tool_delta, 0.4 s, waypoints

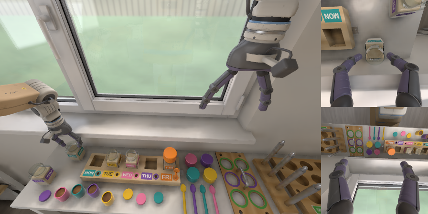R 182 196 260, 0 100 0, -100 0 5, 126, tips 0 -74 146, 0 74 147. L -435 534 388, 0 100 0, -100 0 5, 60, tips 0 38 146, 0 -39 147. Base. Camera 642, 0 61 79, 100 0 0

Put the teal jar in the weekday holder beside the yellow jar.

R501500500500500500500 L499500502500500500484t500492500i500509500 B501500500
